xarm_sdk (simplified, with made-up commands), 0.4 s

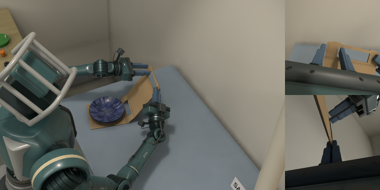R 579 166 974, 41 84 36, -82 17 54, 2. L 593 298 981, 95 -21 -22, -21 -98 1, 36. Base. Camera -81 -1038 2289, 32 64 -70, 90 -43 1
right.set_servo_cartesian([578.8, 166.1, 973.7, 56.2, 49.4, 126.7])
right.set_gripper_position(18)
left.set_servo_cartesian([593.0, 297.9, 981.2, 177.2, -77.5, -9.5])
left.set_gripper_position(278)
base.move(0.0, 0.0, 0.0)

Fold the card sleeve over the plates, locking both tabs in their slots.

right.set_servo_cartesian([578.4, 166.2, 974.2, 56.2, 49.5, 126.7])
right.set_gripper_position(3)
left.set_servo_cartesian([589.5, 299.8, 981.3, 175.3, -76.5, -7.5])
left.set_gripper_position(339)
base.move(-0.1, 0.2, 0.0)
